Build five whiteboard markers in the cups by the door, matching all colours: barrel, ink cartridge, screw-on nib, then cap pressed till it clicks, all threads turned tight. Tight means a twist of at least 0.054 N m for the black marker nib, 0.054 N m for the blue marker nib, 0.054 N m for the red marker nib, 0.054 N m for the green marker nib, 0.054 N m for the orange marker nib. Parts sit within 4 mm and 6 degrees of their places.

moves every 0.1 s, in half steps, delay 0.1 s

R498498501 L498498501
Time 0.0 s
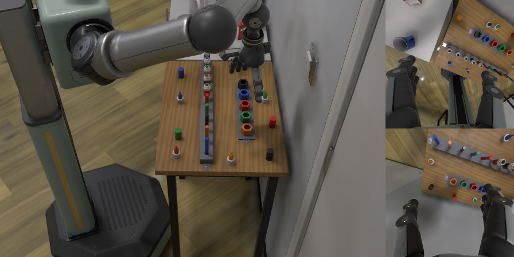C546 R542723512501600500466500594126t500425645i523574647m500574647r477574647e509631448 L516705609500600500534500406126t500576645i523426647m500426647r477426647e446619637

B499501496
B498502486
B496505473
L495498497 B493508460
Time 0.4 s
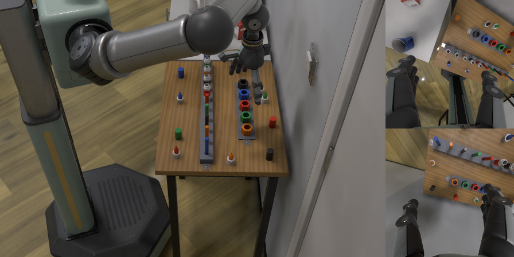C546 R540723507501600500470500595126t500425645i523574647m500574647r477574647e504631444 L518705605500600500530500405126t500576645i523426647m500426647r477426647e449619635

B491510449
B490511440
B489512432
B489513427
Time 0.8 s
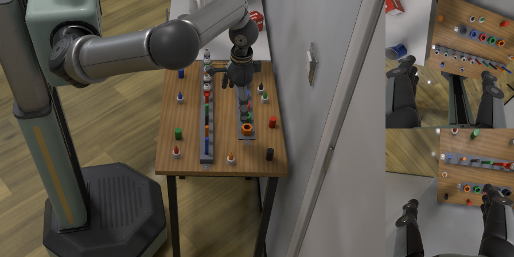C546 R529722486501600500487500599126t500425645i523574647m500574647r477574647e483631430 L524705586500600500513500401126t500576645i523426647m500426647r477426647e462619628

B488514425
B488514426
B489513431
B490513435
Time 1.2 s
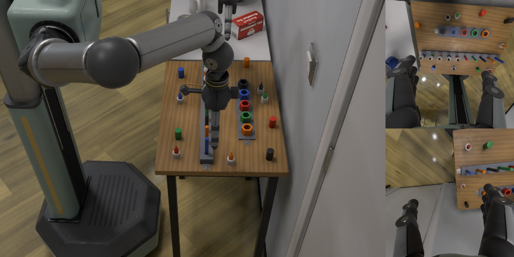C546 R510722463501600500509500600126t500425645i523574647m500574647r477574647e453631419 L527705562500600500491500400126t500576645i523426647m500426647r477426647e476619617

B491511443
B492509453
B494506467
B497504479
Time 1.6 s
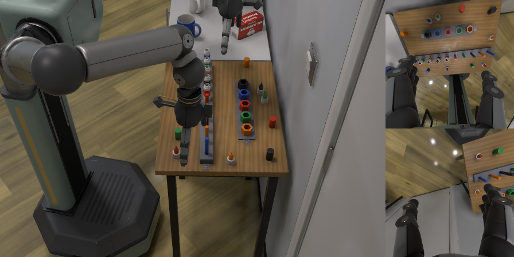C546 R497723452501600500523500597126t500425645i523574647m500574647r477574647e436631416 L527705547500600500478500403126t500576645i523426647m500426647r477426647e483619609

hold
hold
hold
R496498501
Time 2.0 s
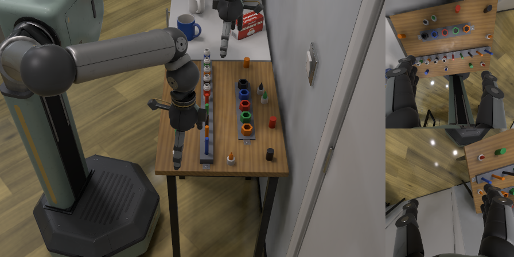C546 R495723450500600500525500597126t500425645i523574647m500574647r477574647e431631416 L527706545500600500475500403126t500576645i523426647m500426647r477426647e485619607

hold
hold
hold
hold
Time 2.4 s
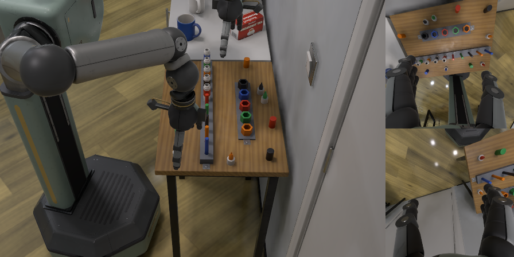C546 R494722450501600500525500597126t500425645i523574647m500574647r477574647e431631415 L527705545500600500475500403126t500576645i523426647m500426647r477426647e485619607

hold
Li500494498r500494498
Li500485492r500485492
Li500483491r500483491
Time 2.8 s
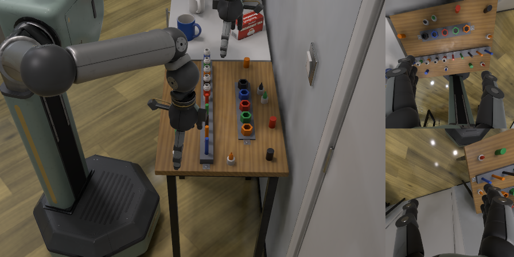C546 R494723450501600500525500597126t500425645i523574647m500574647r477574647e431631415 L527705545500600500475500403126t500576645i523421645m500426647r477421645e485619607

Li500477485r500477485
Li500484489r500484489
Li500489491r500489491
hold
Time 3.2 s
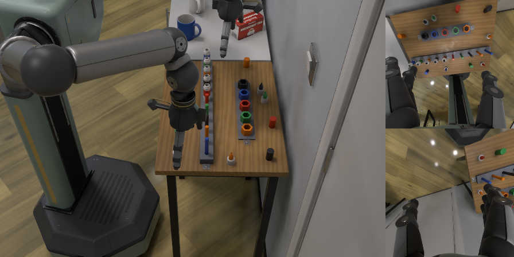C546 R494723450501600500525500597126t500425645i523574647m500574647r477574647e431631415 L527705545500600500475500403126t500576645i523400631m500426647r477400631e485619607

hold
R484498497 L487498517500490500500t500498500m500502500
R468498492 L476500535500478500500t500494500m500506500
R451498484 L463508554499464498500t500491500m500509500
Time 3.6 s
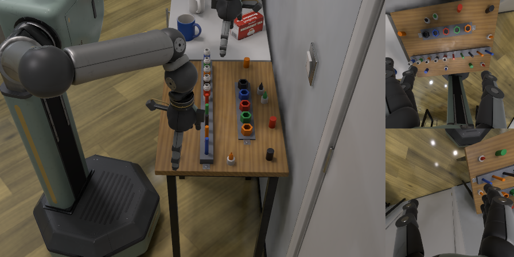C546 R491723449500600500525500597126t500425645i523574647m500574647r477574647e428632414 L525706548500600500483500401126t500574645i523398629m500428647r477398629e484619611

R439496482 L456522565500456500500t500489500m500510500
R430498479 L458544564500450500500t500490500m500510500
R429498477 L464564558500446500500t500491500m500511500
R441500479e450512474 L471580545500444500500t500493500m500511500
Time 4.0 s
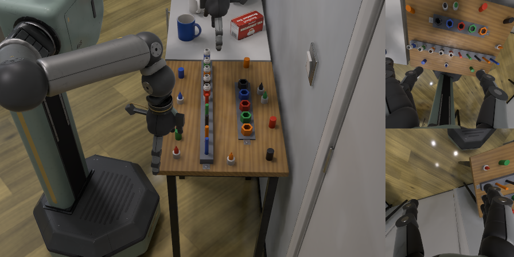C546 R477722444501600500525500597126t500425645i523574647m500574647r477574647e415635406 L516715561500600499520499402103t500562646i523398629m500441647r477398629e484626627

R455500485e463506485 L478590535500444500500t500494500m500511500
R472500490 L483594525500444500500t500494500m500511500
R484498495 L487598519501444502500t500493499m500511500e525548505
L492598513500444500500t500493499m500511500
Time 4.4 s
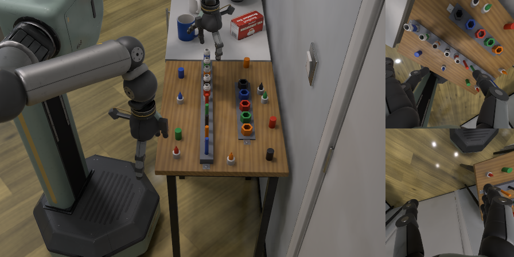C546 R470722442501600500525500597126t500425645i523574647m500574647r477574647e409637403 L512736567500600500559500419083t500555646i523398629m500454647r477398629e488637632

L494594508502446499500t500492499m500512500
L493580504500454500500t500492500m500512500
L497560503499466498500t500491500m500505500
L499534503499478498500t500491500m500505500
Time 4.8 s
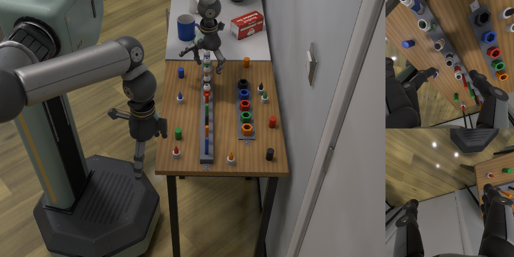C546 R470722441500600500525500597126t500425645i523574647m500574647r477574647e409636403 L512753568500600500583500444063t500547645i523398629m500466647r477398629e493647631

L498518501500488500500t500491500m500503500
Lt500491500
L498500501t500490500
Lt500492499i500501501m500514497r500501501
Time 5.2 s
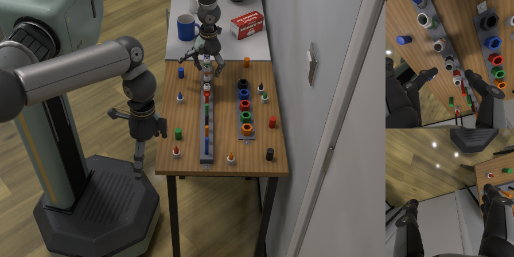C546 R470722441500600500525500597126t500425645i523574647m500574647r477574647e409636403 L512756568500600500586500448051t500537645i523398629m500469647r477398629e493649631

Lt500499500i500499500m500501500r500499500
Lt500499500m500499500
Lt500498500
Lt500498500r500501501
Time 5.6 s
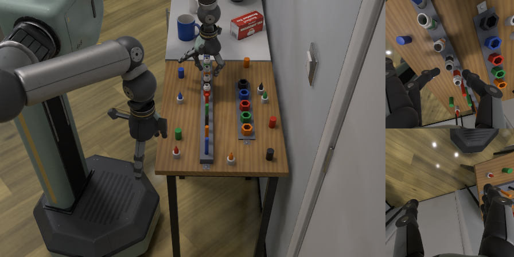C546 R470722442500600500525500597126t500425645i523574647m500574647r477574647e409636403 L512756568500600500586500448045t500534645i523397628m500472647r477397628e493649631

Li500501501
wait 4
R496498501 L496498501
hold
hold
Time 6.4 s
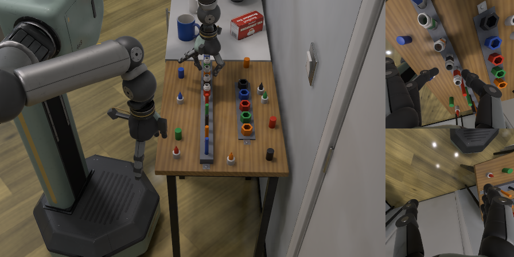C546 R470722442500600500525500597126t500425645i523574647m500574647r477574647e409637403 L512756568500600500586500448045t500533645i523397629m500470647r477397629e493649631

hold
L496514501t500497500m500503500
L496530501t500493500m500507500
L497538503t500490500m500510500e510538499
L498536501t500488500m500512500e510538499
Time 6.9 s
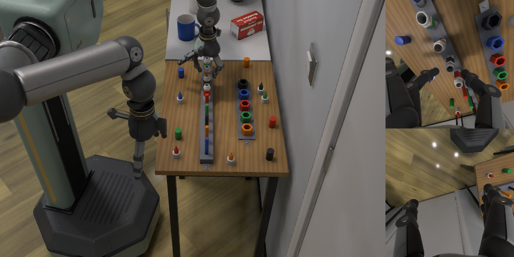C546 R470722441501600500525500597126t500425645i523574647m500574647r477574647e409637403 L511760568500600500586501448038t500530645i523397629m500474647r477397629e495653631

L498528501t500488500m500510500
L498518501t500495499m500507498r500501501
R496498501 L496510501t500499500m500501500r500500499
Lt500495498m500508497r500501500
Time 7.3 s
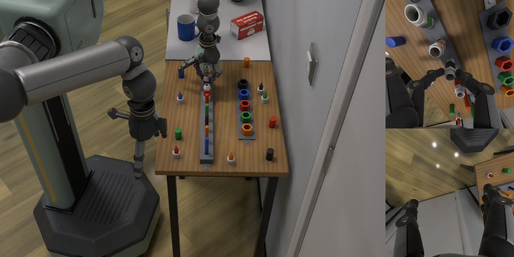C546 R470722442500600500525500597126t500425645i523574647m500574647r477574647e409637403 L511766569500600500586500448019t500520645i523397629m500483646r477398629e496657630

Lt500488496i500503503m500518494r500503503
Lt500481492i500507506m500527487r500506505
Lt500481492i500508506m500527487
Lt500481492i500507506r500507506
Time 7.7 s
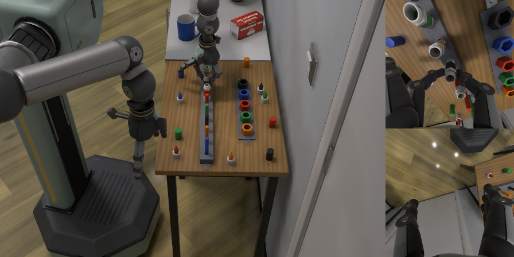C546 R470722442500600500525500597126t500425645i523574647m500574647r477574647e409637403 L511766569500600500586500448016t500519644i523401633m500485646r477401633e496657630

L498496501i500506505r500506504
L498488501i500507504r500503502
L498476501r500503502
L498464501
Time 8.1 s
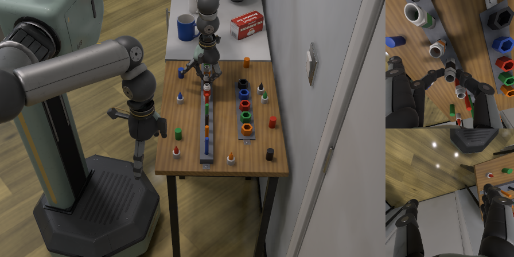C546 R470722442500600500525500597126t500425645i523574647m500574647r477574647e409637403 L511764569500600500586500448016t500519644i523410640m500485646r477412641e495656631

L503456503
L531452511
L559456519
L581470524
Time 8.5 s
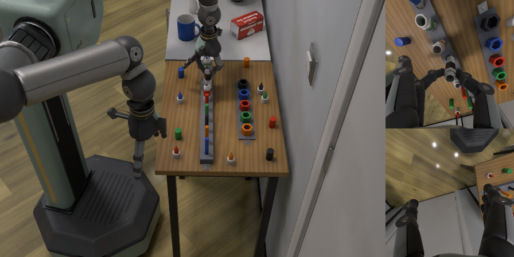C546 R470722442501600500525500597126t500425645i523574647m500574647r477574647e409637403 L516755570500600500586500448016t500519644i523417643m500485646r477413641e493651633

L590488525e507494483
L593498527e512500477
L591502527e514504472
L573508523e515506470
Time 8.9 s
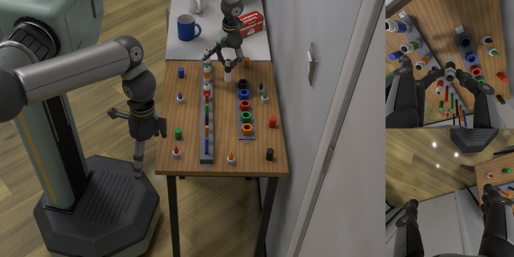C546 R470722442500600500525500597126t500425645i523574647m500574647r477574647e409637403 L536753575499600500586501448016t500519644i523417644m500485646r477413641e495651629

L554512516
L528512510499498498500
L512510505
hold
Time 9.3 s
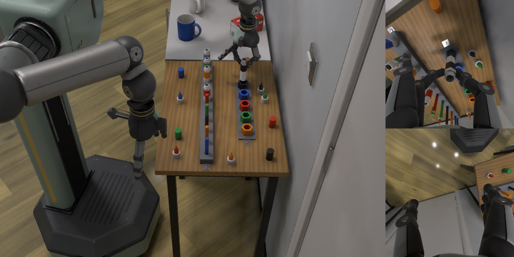C546 R470722442500600500525500597126t500425645i523574647m500574647r477574647e408637403 L546756578500600500586500449016t500519644i523417644m500485646r477413641e497653625

hold
hold
hold
hold
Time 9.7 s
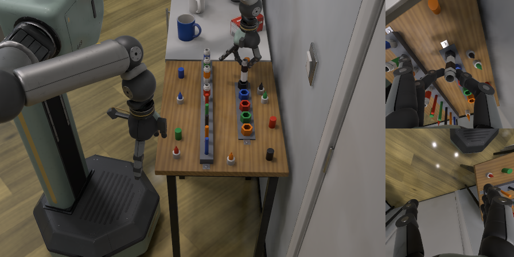C546 R470722442500600500525500597126t500425645i523574647m500574647r477574647e408637403 L546756578500600500586500449016t500519644i523417644m500485646r477413642e497653625

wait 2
L499502503503500501500
L501506502503500503500
L500510500503500503500
L498514501
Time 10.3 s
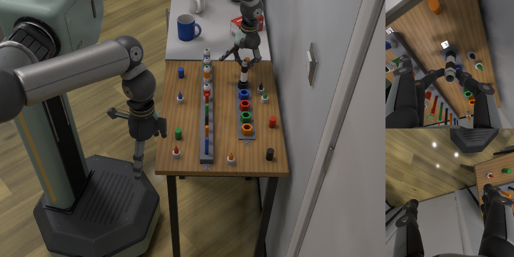C546 R470722442500600500525500597126t500425645i523574647m500574647r477574647e408637403 L547757579498600502586502449016t500519644i523417644m500485646r477413642e498653623

L498520501
L499526503500500500500
L498528501e507528496
L498524501e506532500
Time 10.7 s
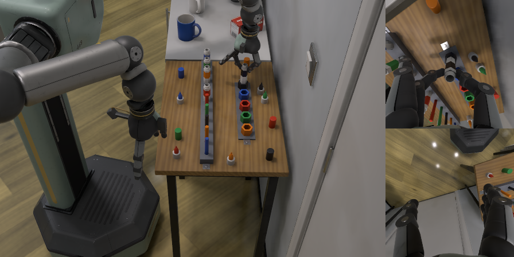C546 R470722442501600500525500597126t500425645i523574647m500574647r477574647e408637403 L547762579498600502586503449016t500519644i523417644m500485646r477413642e499656622

L499516503
L498510501
hold
hold
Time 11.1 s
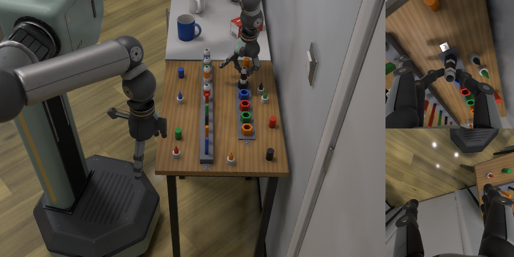C546 R470722442501600500525500597126t500425645i523574647m500574647r477574647e408636403 L547766579498600502586503449016t500518644i523417644m500485646r477413642e499660623

hold
Lt500486495i500496497m500520491r500499499
L498498501t500495499i500498499m500507498r500499500
L498496501t500501500i500499500m500500501
Lm500499500r500499499
L498496501t500501499
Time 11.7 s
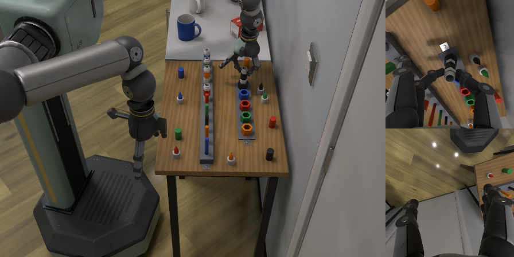C546 R470722442500600500525500597126t500425645i523574647m500574647r477574647e409636403 L547765579498600502586503449019t500520645i523417644m500483647r477414642e499660623

L498492501m500500499
L498478501t500503500i500497498m500496500r500497498
L495462504500496500500t500508500i500492495m500492499r500493496
L478452518500482500500t500512501i500490493m500488500r500489492
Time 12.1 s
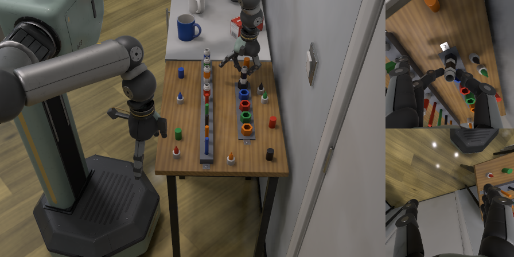C546 R470722442500600500525500597126t500425645i523574647m500574647r477574647e408636403 L547762579498600502586503449023t500521644i523415643m500481646r477413641e499658624

L458452533500464500500i500490493m500489500r500489492
L440466549499448498500t500506501m500493501r500491493
L427480560499440498500t500503500i500489491r500494495
L422490563499440498500r500496497
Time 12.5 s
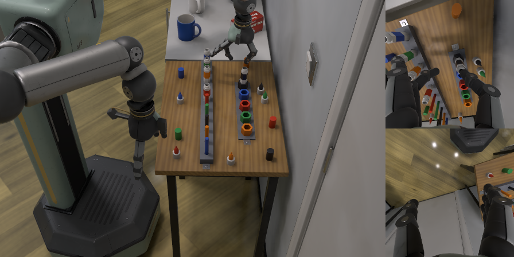C546 R470722442500600500525500597126t500425645i523574647m500574647r477574647e408636403 L537754586499600501597502477044t500531645i523407637m500470647r477401632e490656640

L420494564499438498500
L421498561500438500500i500496496r500498498e438514575
L423502561500438500500i500496496e438518567
L436508550500448500500e446520553
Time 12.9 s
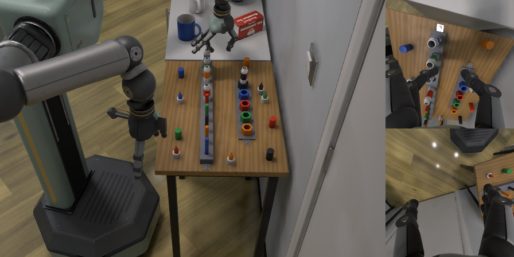C546 R470722442500600500525500597126t500425645i523574647m500574647r477574647e408637403 L520753600500600500597500523045t500532645i523401632m500469647r477398630e476660658

L455514536500462500500i500498498
L473514519501476502500
L488510508501486502500
L494506502
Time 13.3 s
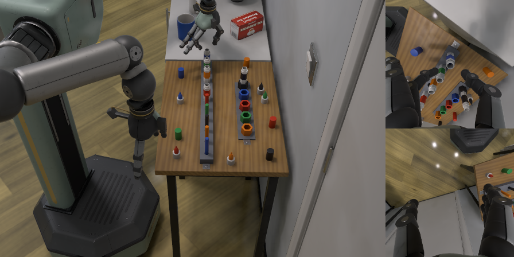C546 R470722442500600499525500597126t500425645i523574647m500574647r477574647e409637403 L512756607500600500588500548045t500532645i523403634m500469647r477398629e470663663

Li500497498
hold
Li500496497
Li500496496
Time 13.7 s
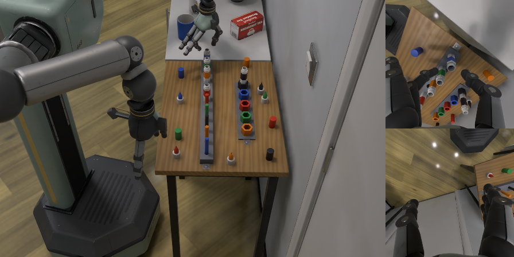C546 R470722442500600500525500597126t500425645i523574647m500574647r477574647e409637403 L511757607499600500587501549045t500532645i523402633m500469647r477398629e470663663

hold
Li500497497
hold
hold
L501512502t500497500i500497497m500504500
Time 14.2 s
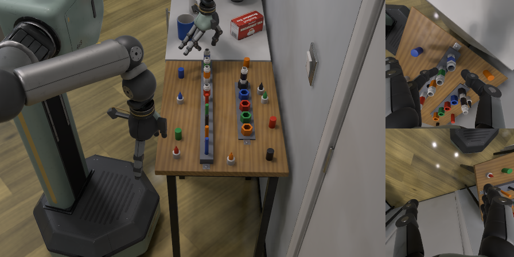C546 R470722442500600499525500597126t500425645i523574647m500574647r477574647e409637403 L511757607499600500587501549045t500532645i523400632m500469647r477398629e470663663

L503526503t500493500m500507500
L503534503t500490500m500511500
L501534502t500488500m500512500
L498528501m500508500
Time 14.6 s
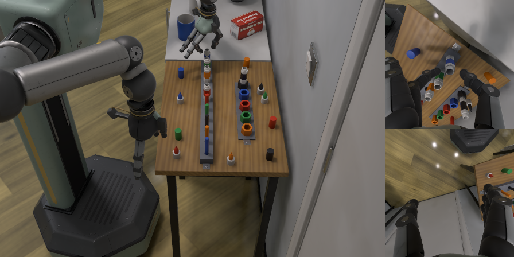C546 R470722442500600499525500597126t500425645i523574647m500574647r477574647e409637403 L512761608499600500587501549035t500528645i523401632m500475647r477398629e471665662

L497518499t500494498i500497497m500508497r500501501
L497506499t500499500i500496497m500502500r500499500
Lt500497499m500505498
Lt500490497i500499499m500515495r500503502
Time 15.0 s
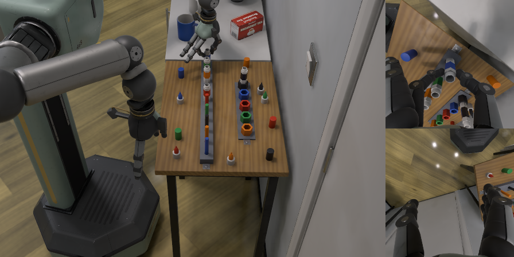C546 R470722442500600499525500597126t500425645i523574647m500574647r477574647e409637403 L512766608499600500587501549020t500520644i523400632m500483646r477397629e472666662

Lt500483494i500504503m500525489r500506505
Lt500481492i500506505m500527487r500508506
Li500506505r500506505
Li500506505r500504503
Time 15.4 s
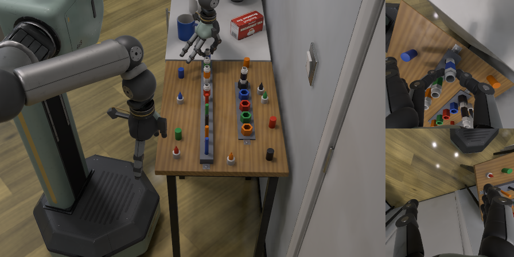C546 R470722442500600500525500597126t500425645i523574647m500574647r477574647e409637403 L512766608499600500587501549016t500519644i523403634m500485646r477407637e472666662

L498488501i500507505r500502501
L498476501i500507505m500527487r500501501
L497464499
L497452499i500504503r500499499
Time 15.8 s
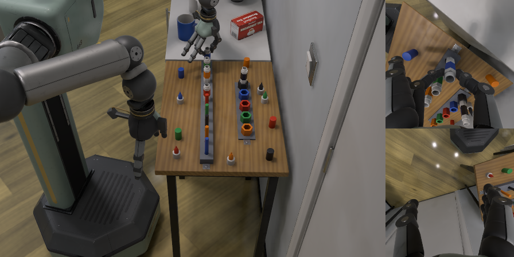C546 R470722442500600499525500597126t500425645i523574647m500574647r477574647e409637403 L512763608499600500587501549016t500518644i523410639m500485646r477413641e471665663

L504430492
L512416484e508456487
L526422464i500499499e529442465
L541438445e547438445
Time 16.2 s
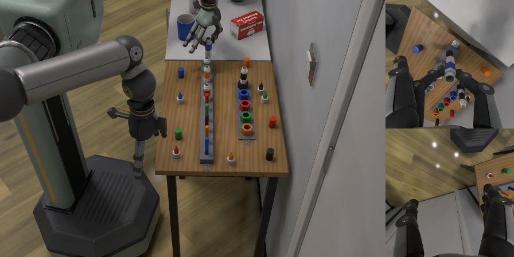C546 R470722442500600499525500597126t500425645i523574647m500574647r477574647e409637403 L514748605500600500587500549016t500518644i523413641m500485646r477416643e473657660

L552464428e560442426
L559484422e564458418
L559498422e561476417
L559504422499500498500
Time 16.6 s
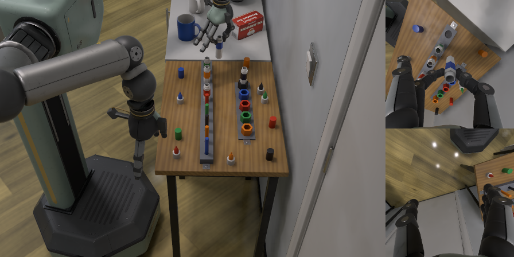C546 R470722442500600499525500597126t500425645i523574647m500574647r477574647e409636403 L526741589499600500587501549016t500518644i523415643m500485646r477416643e486648643

L557512425
L557518425
L556530425
L550540433
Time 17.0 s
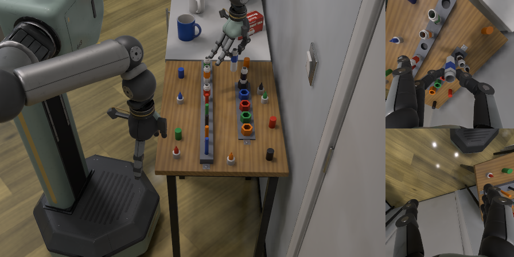C546 R470722442501600499525500597126t500425645i523574647m500574647r477574647e409636403 L539745573499600500587500549016t500518644i523415643m500485646r477416643e496649624

L535546453
L517544475
L506532492
L500516500
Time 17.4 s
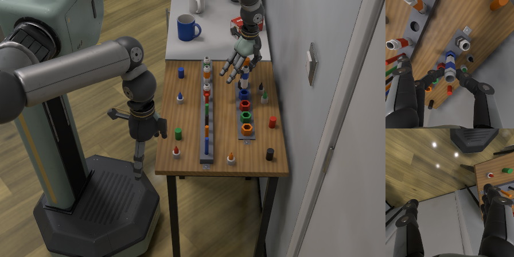C546 R470722441500600500525500597126t500425645i523574647m500574647r477574647e408637403 L546755563499600500587500549016t500518644i523415643m500485646r477416643e501655615

L499504503
hold
hold
hold
hold
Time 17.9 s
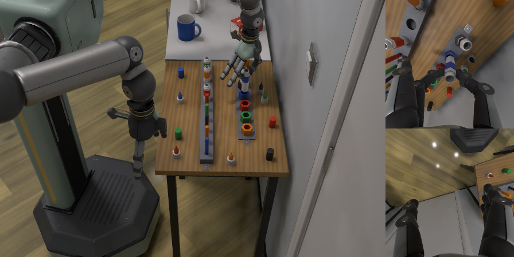C546 R470722442500600500525500597126t500425645i523574647m500574647r477574647e408637403 L546756563500600500587500549016t500518644i523415643m500485646r477416643e501655615

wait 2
L498502501
L498506501499500503500
L499510503
L499514503
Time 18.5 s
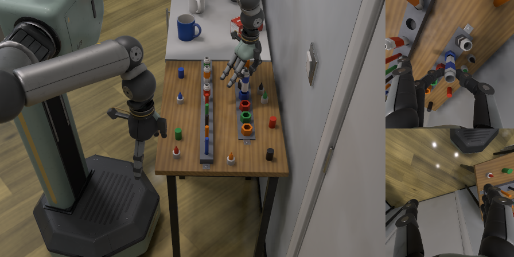C546 R470722442500600500525500597126t500425645i523574647m500574647r477574647e408637403 L546757563499600500587501549016t500518644i523415643m500485646r477416643e501656615

L496520501
L496526501
L499528503
L499524503
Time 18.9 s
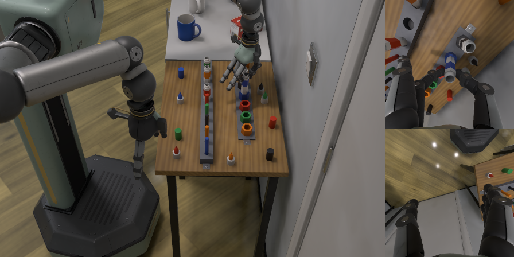C546 R470722442500600500525500597126t500425645i523574647m500574647r477574647e408637403 L546762563499600500587501549016t500518644i523415643m500485646r477416643e502659614

L498516501
L498510501
L498504501
hold
